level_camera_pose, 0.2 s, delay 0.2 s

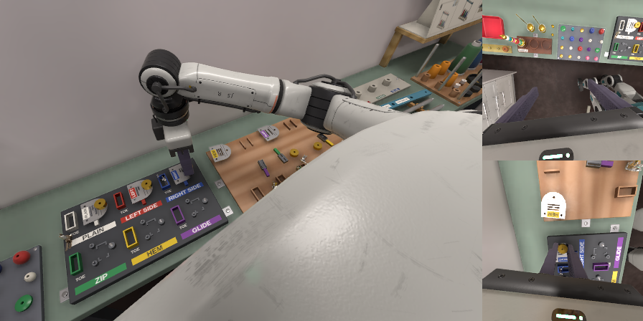R -138 478 356, -1 100 0, 31 0 -95, 24. L -505 207 -144, 0 100 0, 74 0 67, 128. Base. Head -42 52. Camera 511, 0 79 61, 100 0 0
R466620339499600500531500405024 L374552214500600500574500567128 B500500500 E500500

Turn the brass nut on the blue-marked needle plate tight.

R466620339499600500531500405039
